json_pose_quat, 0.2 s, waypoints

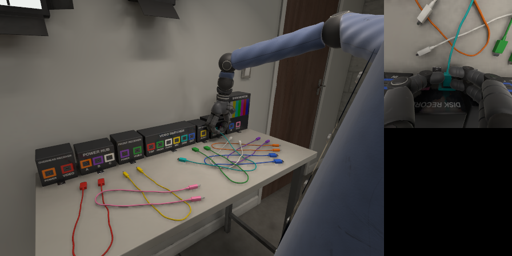R 840 -464 41, 9 6 -99, -1 100 6, 9, tips 0 -18 158, 15 10 158, -15 15 160. Base. Camera 82 250 423, 77 -55 -33, -58 -81 0
{"arm": {"position": [0.840, -0.464, 0.041], "rotation": [0.046, -0.005, 0.998, 0.031], "gripper": 0.009, "thumb": [0.000, -0.018, 0.158], "index": [0.015, 0.010, 0.158], "middle": [-0.015, 0.015, 0.160]}, "base": [0.000, 0.000, 0.000]}

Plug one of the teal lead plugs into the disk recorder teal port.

{"arm": {"position": [0.844, -0.464, 0.041], "rotation": [0.044, -0.002, 0.999, 0.031], "gripper": 0.023, "thumb": [0.000, -0.023, 0.159], "index": [0.015, 0.023, 0.160], "middle": [-0.015, 0.022, 0.161]}}
